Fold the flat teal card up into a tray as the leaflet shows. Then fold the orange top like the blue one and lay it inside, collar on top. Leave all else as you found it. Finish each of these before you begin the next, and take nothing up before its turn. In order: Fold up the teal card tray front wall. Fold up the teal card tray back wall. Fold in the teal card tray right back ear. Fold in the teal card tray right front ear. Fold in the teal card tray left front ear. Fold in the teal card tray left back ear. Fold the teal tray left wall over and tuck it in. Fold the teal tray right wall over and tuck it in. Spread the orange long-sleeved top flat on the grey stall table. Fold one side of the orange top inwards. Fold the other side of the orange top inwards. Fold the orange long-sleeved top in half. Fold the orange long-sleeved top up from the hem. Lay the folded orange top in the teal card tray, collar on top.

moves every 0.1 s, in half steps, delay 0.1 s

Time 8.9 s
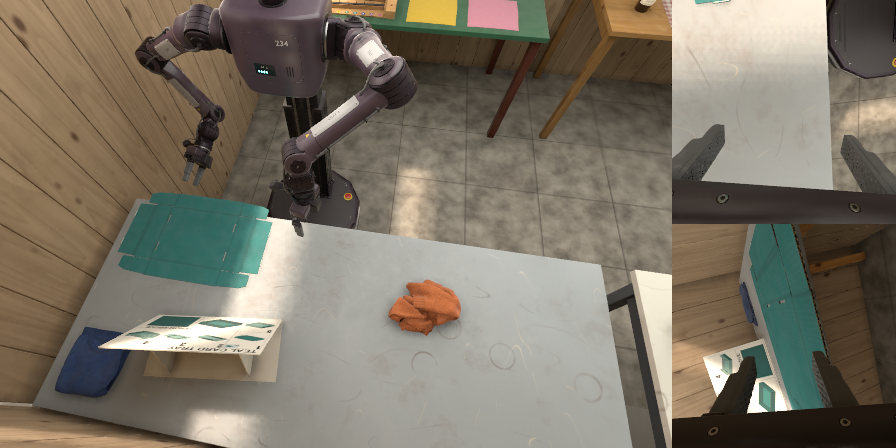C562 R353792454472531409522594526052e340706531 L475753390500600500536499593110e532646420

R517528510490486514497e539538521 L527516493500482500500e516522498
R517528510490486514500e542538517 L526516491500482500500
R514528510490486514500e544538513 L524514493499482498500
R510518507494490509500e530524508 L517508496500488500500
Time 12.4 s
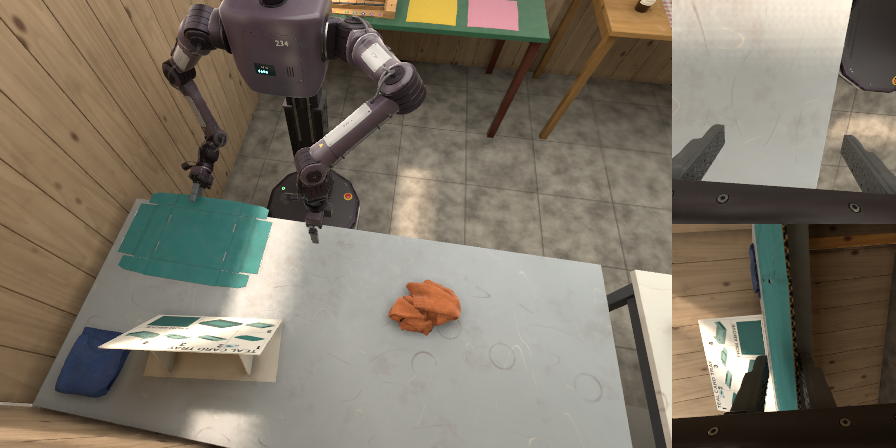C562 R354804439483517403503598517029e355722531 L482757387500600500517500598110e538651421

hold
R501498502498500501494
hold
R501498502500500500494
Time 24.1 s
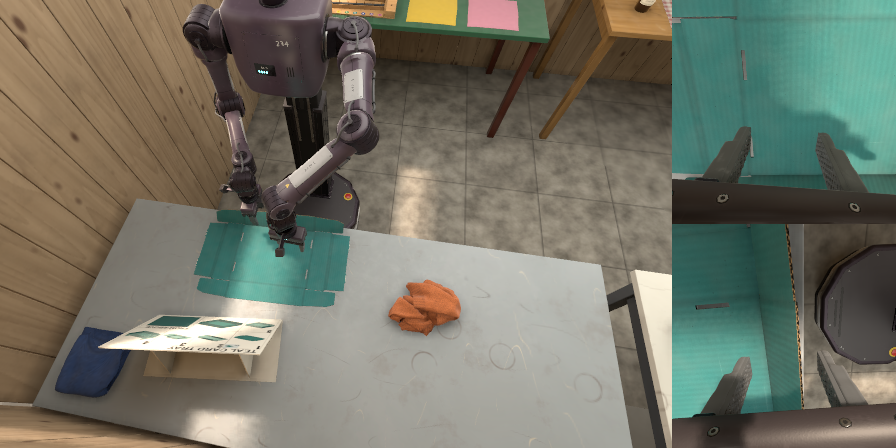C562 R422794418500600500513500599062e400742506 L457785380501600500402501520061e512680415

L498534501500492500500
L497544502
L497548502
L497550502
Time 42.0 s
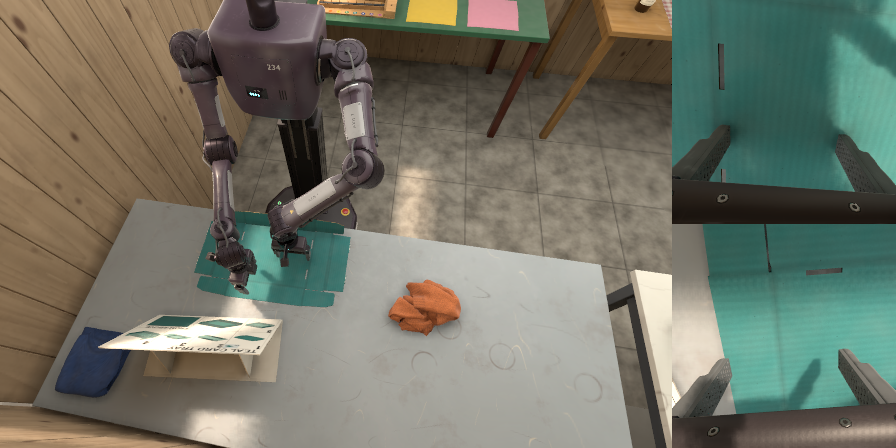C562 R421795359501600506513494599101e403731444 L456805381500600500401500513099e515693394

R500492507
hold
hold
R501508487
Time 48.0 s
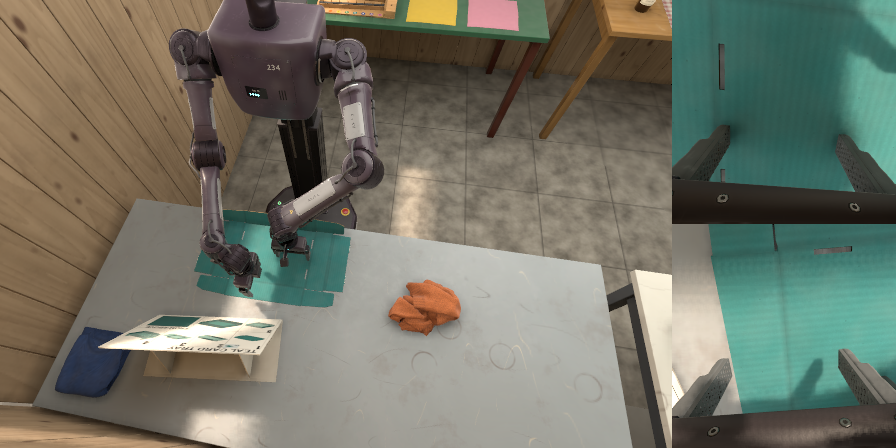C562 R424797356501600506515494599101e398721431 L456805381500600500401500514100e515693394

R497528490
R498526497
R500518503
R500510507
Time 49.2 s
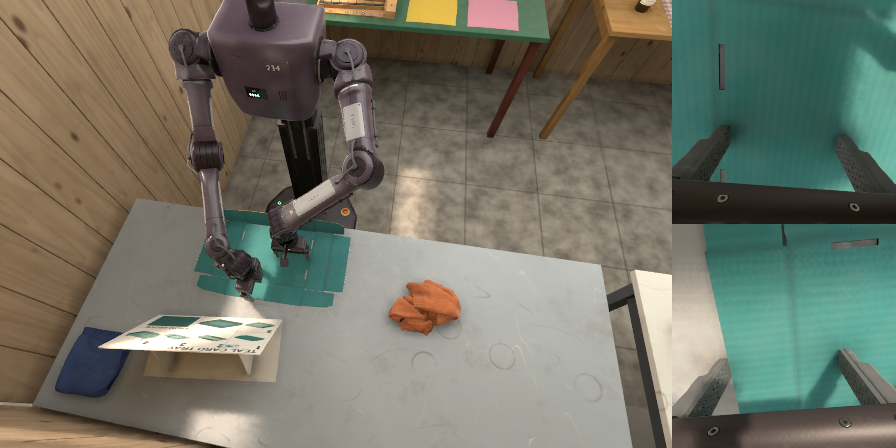C562 R424804355501600505516495599102e398719430 L456805381500600501401500514100e515693394

R509444533
R509442540
R507456549
R506472550
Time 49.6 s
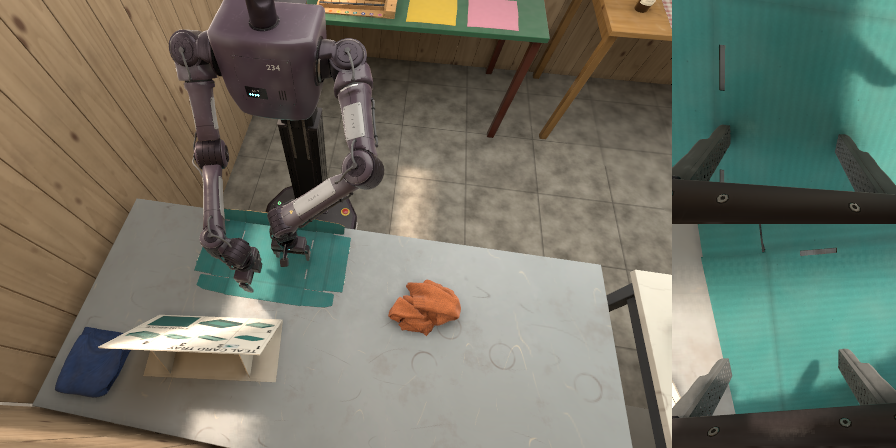C562 R425793361501600505516495599101e400726437 L456805380500600500401500513099e515693394

R503486532
hold
hold
hold
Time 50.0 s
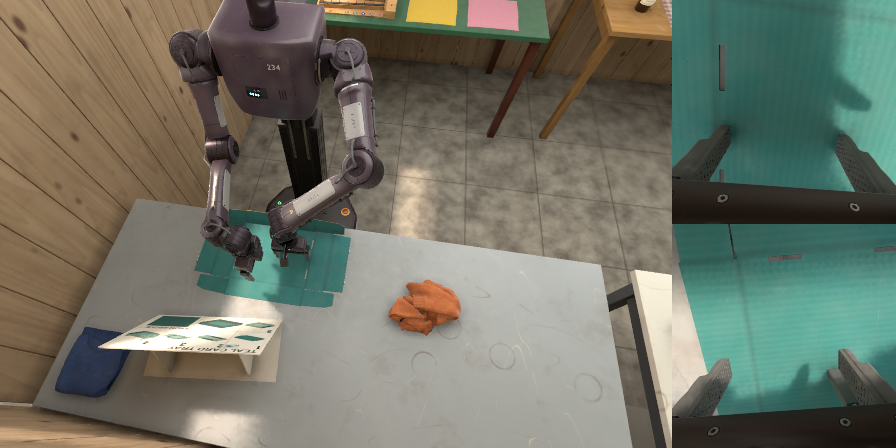C562 R426789368501600505516495599101e404730443 L456805380500600500401500513099e515693394

R477492489500500500493 L504490502
R455488475 L502470503
R450486471500500500492 L500456503
R454488476e471476466 L498456504500498500497
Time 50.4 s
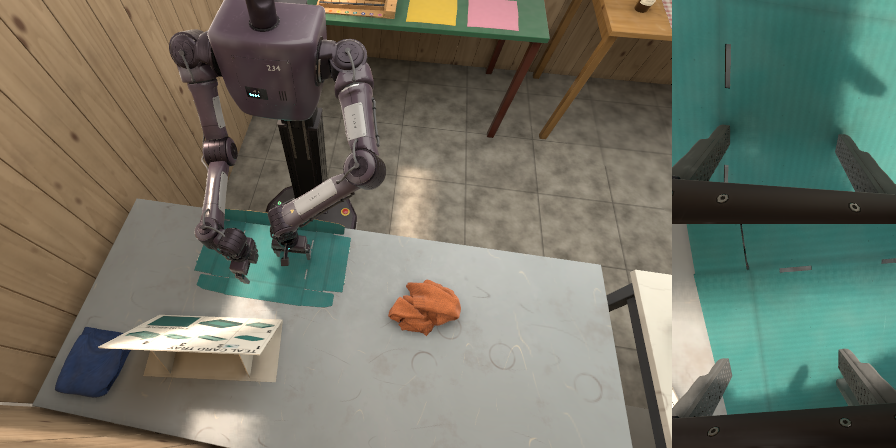C562 R421788364501600506516494599101e403729441 L456802381500600500401500513100e517692394

R462490481 L500464507500494500500
R472492481500502500492 L500470507500490500500
R483496483500512500500 L502472506500484500500
R491498484500520500492 L503474508500478500492
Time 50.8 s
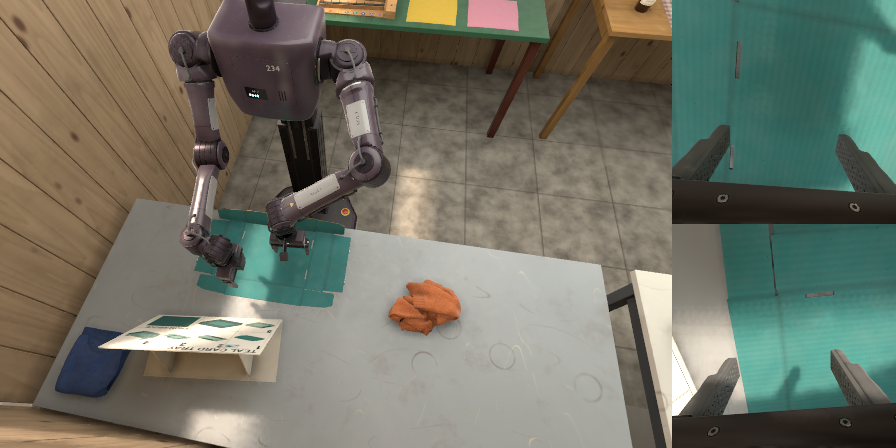C562 R413787359501600506517494598085e398725435 L456794381500600500400500508097e520688393

R494498487500524500500 L503476510499476498500
R495496486498526501492 L501476512499474498494
R496498488498526501500 L500476514500474500500
R495498489500528500492 L503478515500474500495
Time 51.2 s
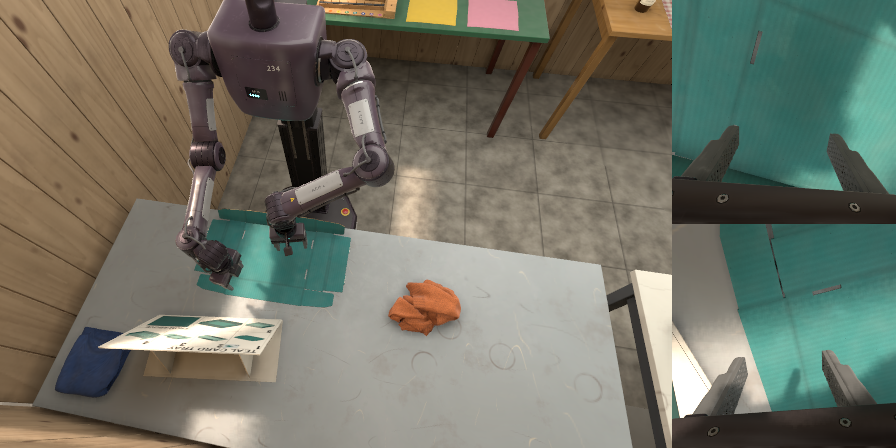C562 R411787355502600506534494594069e396723433 L456788383500600500401500490083e522687393

R495498489500528500500 L503482515500472500500
R497498490499528498492 L502484516500472500494
R497498490497528500500 L503488518500472500500
R497498492498530501494 L502490520500472500496
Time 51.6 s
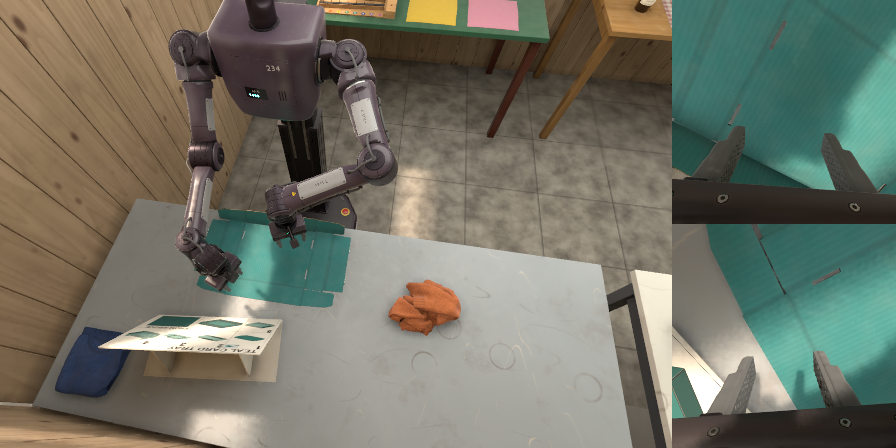C562 R410787351503600506553493584053e396722432 L457784386500600500405500469072e525687394

R497498492500530500500 L502494520498472501500
R499498491500530500494 L502498520495472503497
R499498491500530500500 L502500520493472505500
R499498491500528500494 L502500520492472506497e516504506
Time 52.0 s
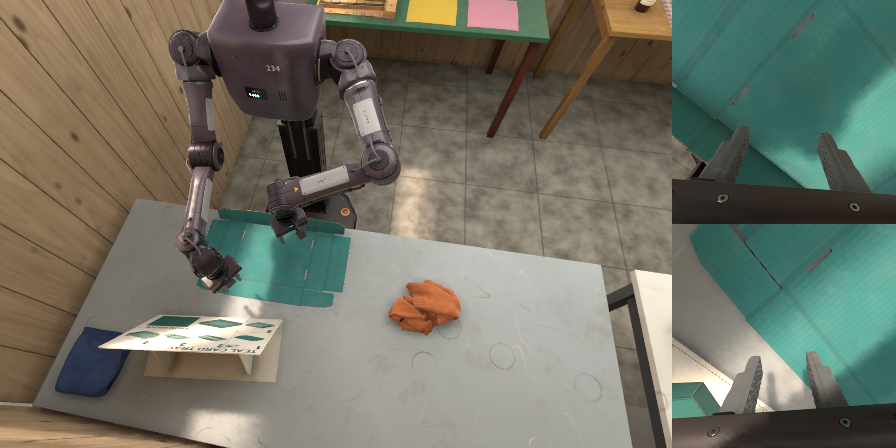C562 R410787349504600504572494570041e396721432 L457783390499600498414498449065e527688395

R497498492498530501500 L502498523490472507500
R497498492498530501494 L502498523490474507497
R497500492500528503500 L501500526492474506500
R499502491500528503495 L501500526492474506497
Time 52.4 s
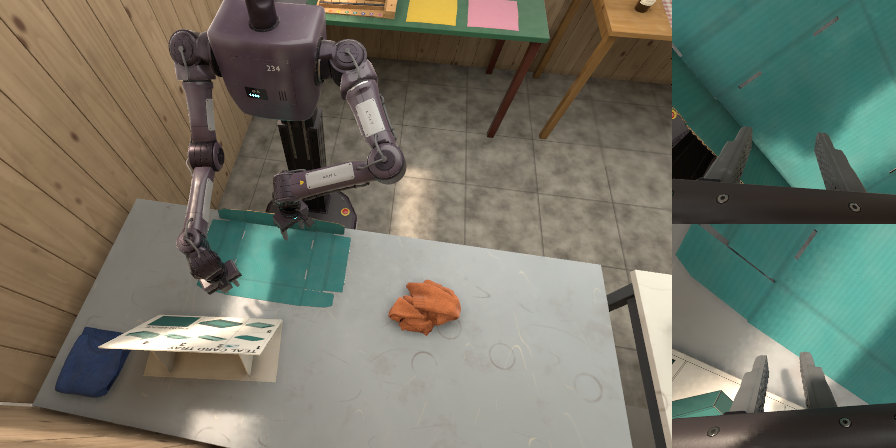C562 R409787346505600503586494551029e396721431 L458783395495599490427490432059e531690397

R499502491498528501500 L501500526492474506500
R497502492498528501495 L502500528492474506500
R497504495500526503500 L504500529492476506500
R498504494500526503495 L502500528492476506495
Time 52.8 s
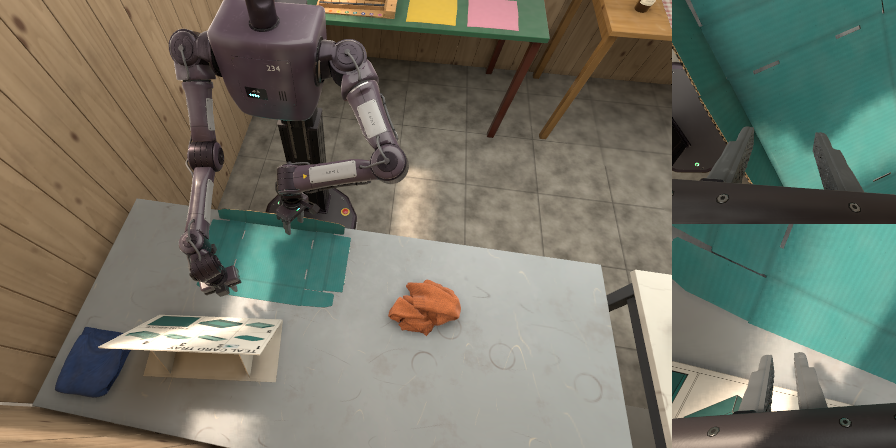C562 R409788343504600502595496531019e397720430 L458783400493598483443482420056e533693399

R498504494498526501500 L502502528493476505500
R499504496498524501496 L504502529493478505500
R498504497500524503500 L502500530493480505500
R498504497500524503497 L502500530492478506495
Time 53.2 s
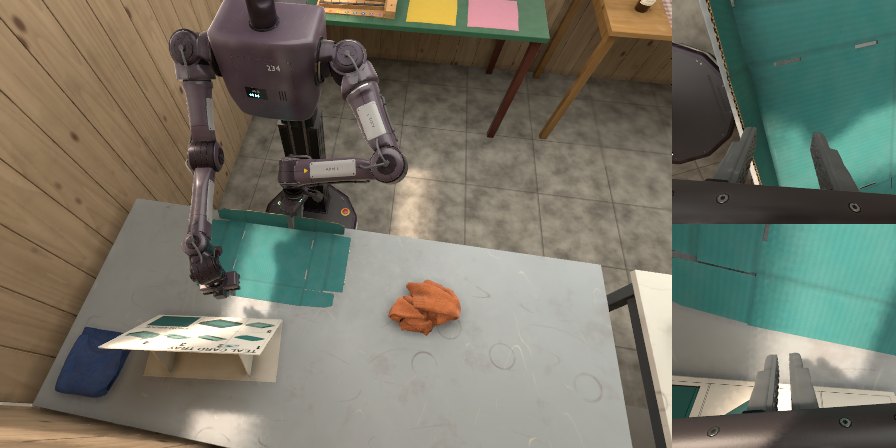C562 R408789342502600501599497512010e397719429 L459783406493597476460475412051e533697400

R498506497498522501500 L502502530492478506500e483514500
R499506496498522501497 L504502529493480505500e474504494
R498506497500522503500 L504502529492480503500e466502490
R496504498500520503500 L502504528494480502500e467512494
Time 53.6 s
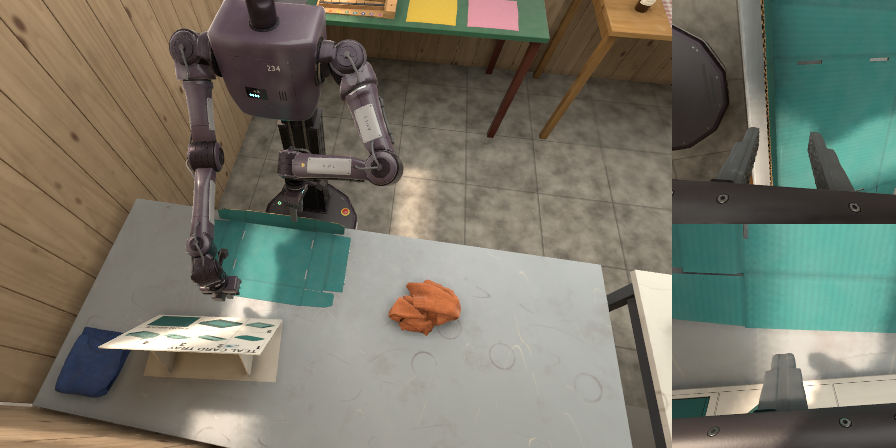C562 R408791340501600501600499494000e398718428 L460784412493595470476469408046e529700400

R498502501498512501500 L500514514497488502500e487512502
L499522498
L500528493
R500496503500500500500 L500532490
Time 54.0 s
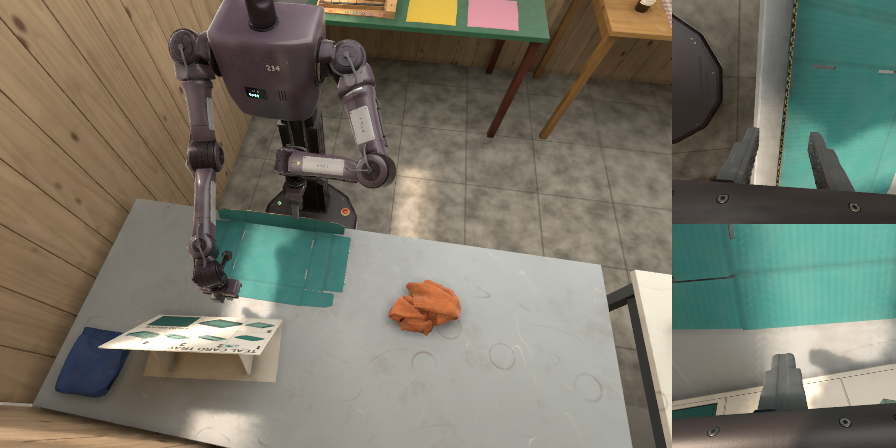C562 R408792339500600500599500484000e398717428 L460787415494594466485466407046e525702400

L497532490
L496530491
L497528492
L497524492
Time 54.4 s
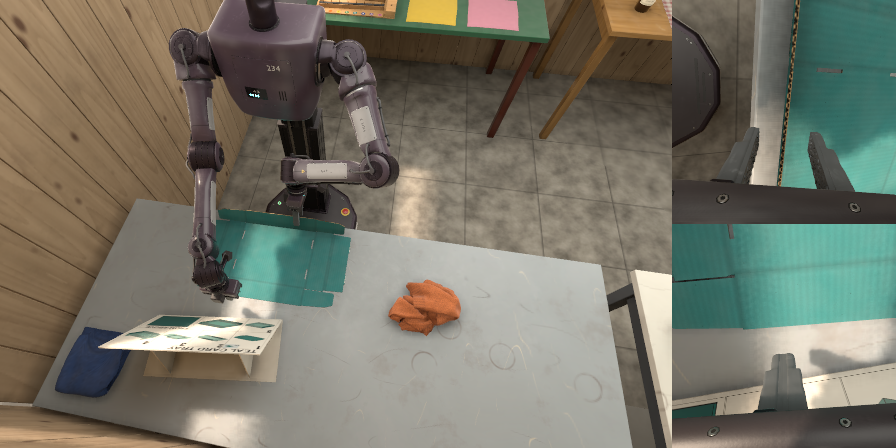C562 R408792339500600500599500484000e398717427 L460795412494594466485466407046e527702401

L498512497
L500502500
hold
L500498503500500500492
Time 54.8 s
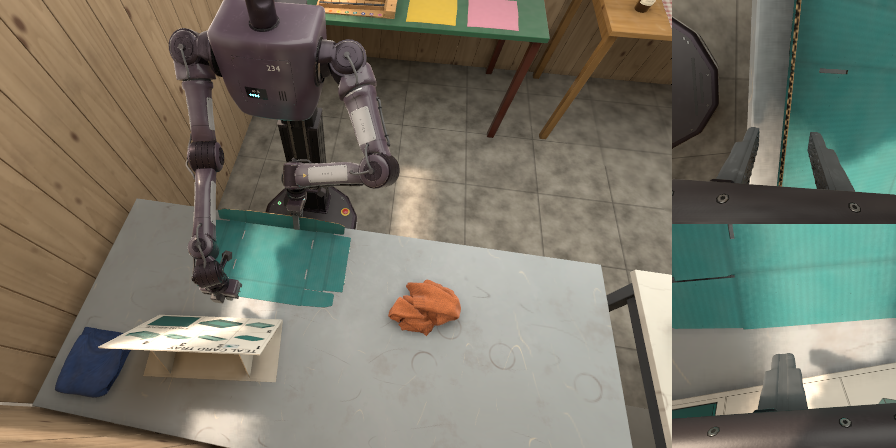C562 R408792339500600500599500484000e398717428 L460798411494594466485466407046e527702401

hold
hold
hold
L500500503500500500492
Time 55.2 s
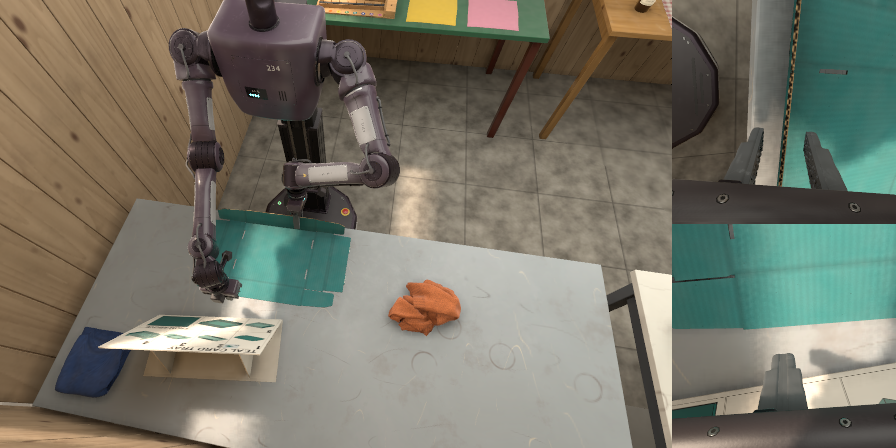C562 R408792339500600500599500484000e398717428 L460798411494594466485466407038e527702401

hold
L500498503500500500492
hold
L498498501500500500492
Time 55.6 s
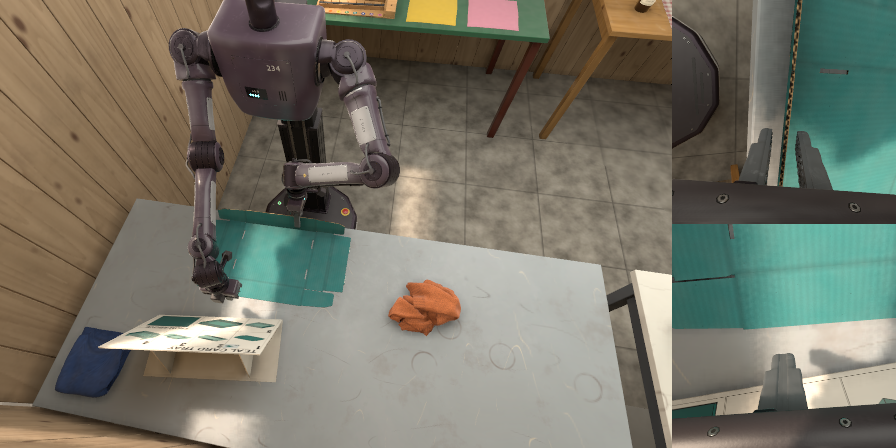C562 R408792339500600500599500484000e398717428 L460798411494594466485466407022e527702401

hold
L501500502500500500494
hold
L500498503499500498497
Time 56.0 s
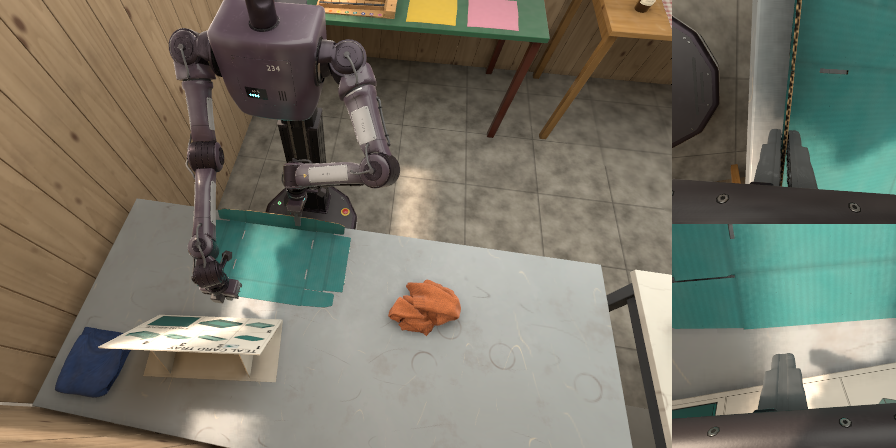C562 R408792339500600500599500484000e398717428 L460798411494594467485466407005e527702401

hold
L498498501500500500500
hold
hold
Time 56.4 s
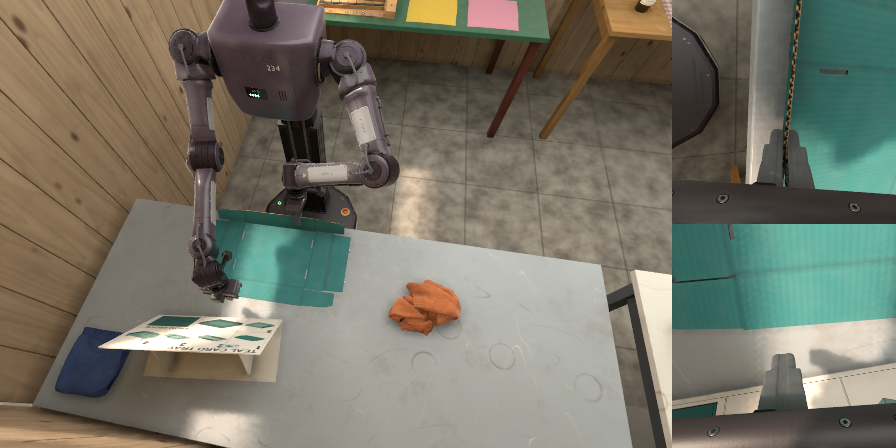C562 R408792339500600500599500484000e398717428 L460798411494594466485466407002e527702401

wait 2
L500500503
R499496506
hold
R499498506
hold
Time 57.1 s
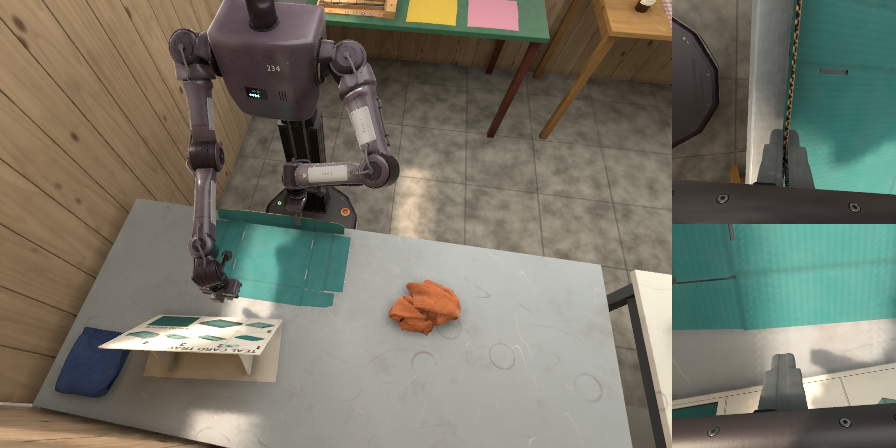C562 R408791339500600500599500484000e398717428 L460798411494594466485466407002e527702401

hold
R501498504 L498488501497500500500
L498474501496500501500e497494495
L497470500496500501500
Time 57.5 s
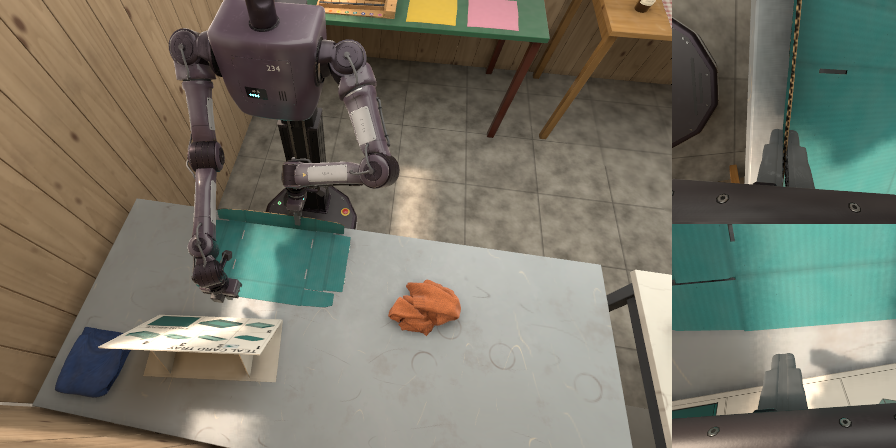C562 R408791340500600500599500484000e398718428 L459796411494594465485465408002e527702401

L499468498496500501500
L500466500493500500500
L500464500493500500500
L497464500494500502500
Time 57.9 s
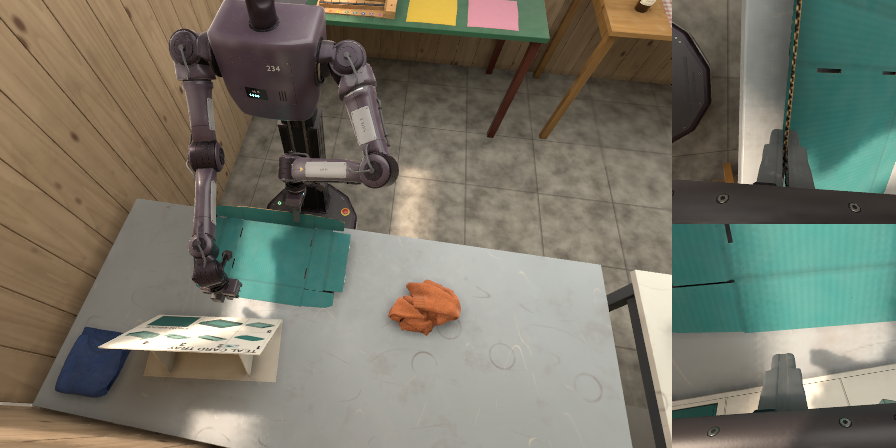C562 R408791340500600500599500484000e398718428 L459789410494592462485461409002e526702400

L497464500494500502500e482484488
L497464500493500500500e468474479
L497464500493500500500e464468477
L497466500e459452473
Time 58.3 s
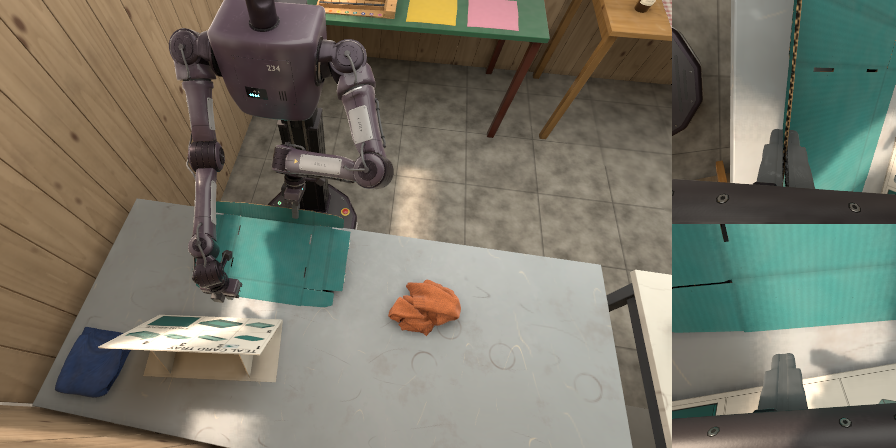C562 R408791340500600500599500484000e398718428 L459782410493590458486457411002e522700398

L497468500496500501500e451436469
L497470500494500502500e449432473
L500472500e458438483
L501482502497500500500e476464490
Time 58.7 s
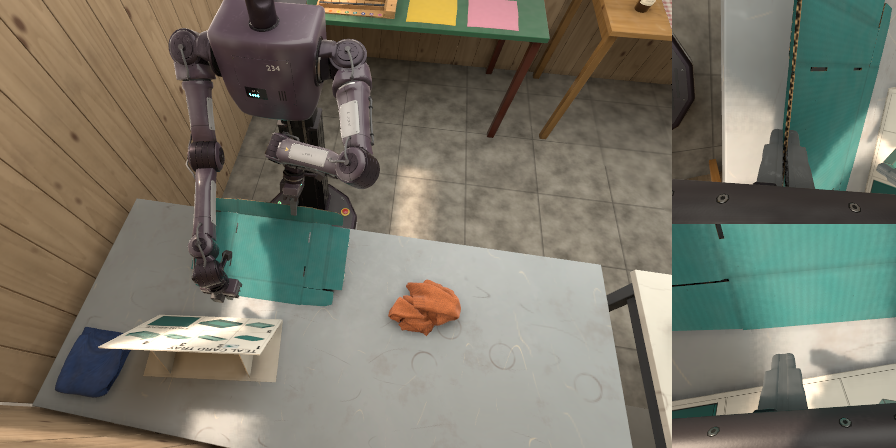C562 R408791340500600500599500484000e398717428 L459775409492589454486454412002e511687392

hold
hold
hold
hold
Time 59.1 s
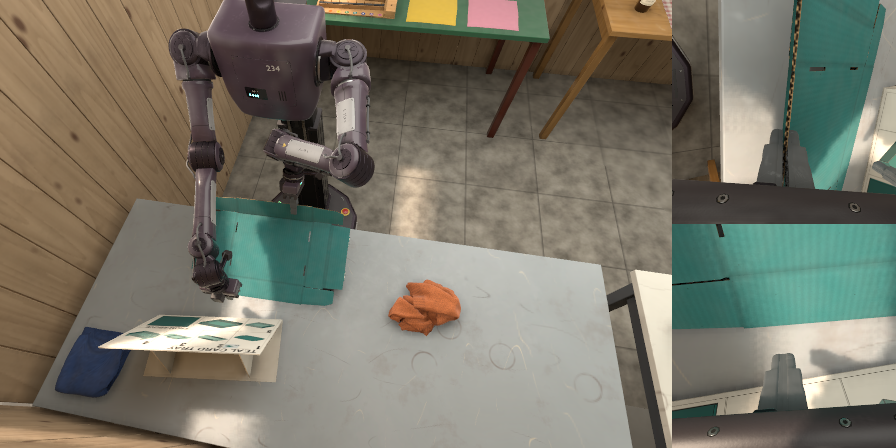C562 R408791340500600500599500484000e398718428 L459774409493588454486453413002e508683391

R500498503e488480484
Re481470477
Re481466474
Re485464472
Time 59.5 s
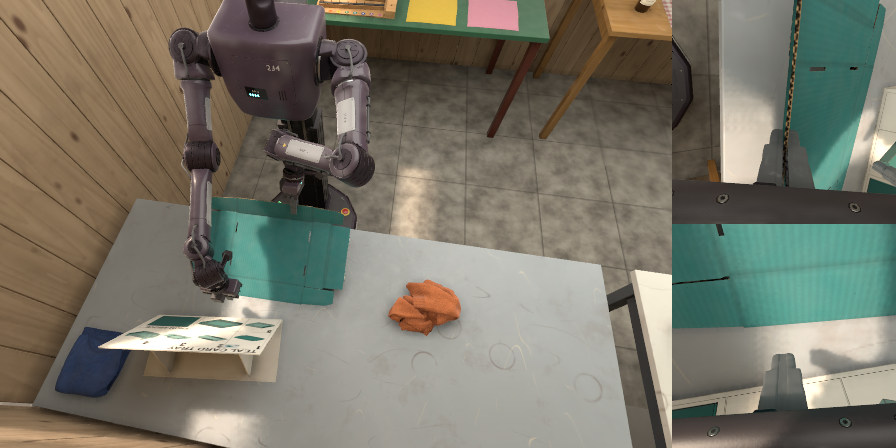C562 R408792340500600500599500484000e396715426 L459774409493588454486453413002e508683391

Re489458471
Re494452467
Re500446466
Re508444467
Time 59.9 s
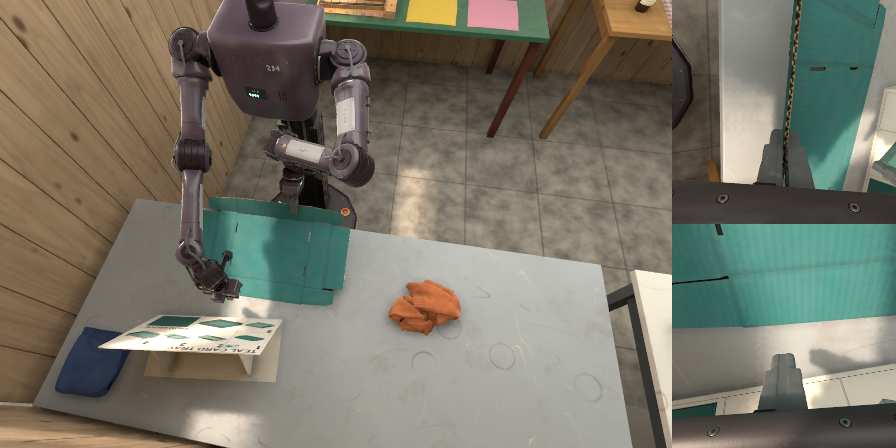C562 R408792339500600500599500484000e393708421 L459774409493588454486453413002e508683391

Re511452475
hold
hold
hold
